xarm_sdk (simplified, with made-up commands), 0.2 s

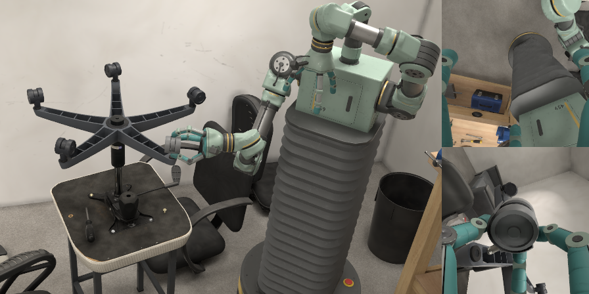R 560 -362 1153, 54 -84 -2, -61 -41 67, 37, tips 0 -37 147, 16 21 143, -10 13 141. L 384 -8 1362, 0 0 -100, 0 -100 0, 142, tips 0 82 147, 71 -41 147, -71 -41 147. Camera 1857 393 2167, -75 -35 -56, -47 88 8
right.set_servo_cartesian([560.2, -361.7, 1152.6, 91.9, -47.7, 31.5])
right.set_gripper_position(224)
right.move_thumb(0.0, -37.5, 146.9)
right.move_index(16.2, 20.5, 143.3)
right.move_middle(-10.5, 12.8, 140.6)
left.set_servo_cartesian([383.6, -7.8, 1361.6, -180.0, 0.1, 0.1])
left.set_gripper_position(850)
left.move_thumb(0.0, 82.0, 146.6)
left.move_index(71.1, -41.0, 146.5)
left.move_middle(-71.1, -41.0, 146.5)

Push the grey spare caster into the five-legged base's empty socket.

right.set_servo_cartesian([555.3, -364.9, 1148.9, 93.2, -55.9, 30.5])
right.set_gripper_position(136)
right.move_thumb(0.0, -17.6, 140.8)
right.move_index(12.0, 2.6, 139.1)
right.move_middle(-10.8, 7.9, 139.8)
left.set_servo_cartesian([383.5, -7.9, 1361.5, -180.0, 0.1, 0.1])
